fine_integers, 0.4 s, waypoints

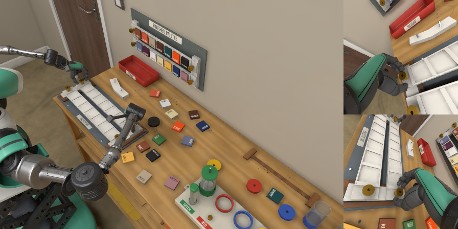R 535 -223 61, -1 -1 -100, 42 91 -1, 35, tips 15 21 124, 24 71 125, 7 71 125, -10 40 66, -22 39 59. L 531 231 60, -1 -1 -100, -99 -11 1, 35, tips 15 -22 124, 24 -71 125, 7 -72 125, -10 -41 66, -21 -39 60. Base. Camera 109 -972 1042, 46 51 -73, 74 -67 -1
53455,-22321,6145,-6672,-30651,96,3510,1527,2118,12417,2415,7117,12541,666,7138,12498,-960,4047,6584,-2156,3932,5946,53098,23064,5960,23286,-20910,8,3479,1458,-2160,12423,2400,-7126,12501,663,-7151,12501,-972,-4070,6592,-2130,-3891,5969,0,0,0

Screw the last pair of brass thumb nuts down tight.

53583,-22311,6027,8011,-30382,45,3534,1545,2083,12438,2413,7123,12539,668,7144,12494,-966,4052,6516,-2136,3936,5954,53085,22970,5976,30348,-7968,-56,3437,1471,-2154,12425,2398,-7130,12499,666,-7156,12497,-978,-4097,6581,-2065,-3905,5912,4,-1,3
